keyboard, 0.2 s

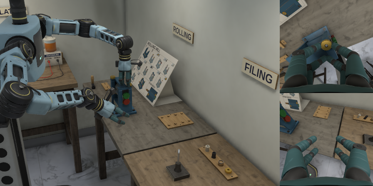R -88 705 1228, 61 64 47, 61 0 -79, 47, tips 19 -31 131, 19 32 131, -19 31 131, -19 -31 131. L -79 697 1564, 0 100 0, -11 0 -99, 21, tips 20 18 131, 19 -19 131, -19 -5 127, -19 6 127. Base. Camera 1681, 0 44 90, 100 0 0

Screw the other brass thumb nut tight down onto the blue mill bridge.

R> x1 L> a1 r1 s4 q15 z5 thumb 0 9 1 index 0 -11 3 middle 0 -9 3 ring 0 9 3
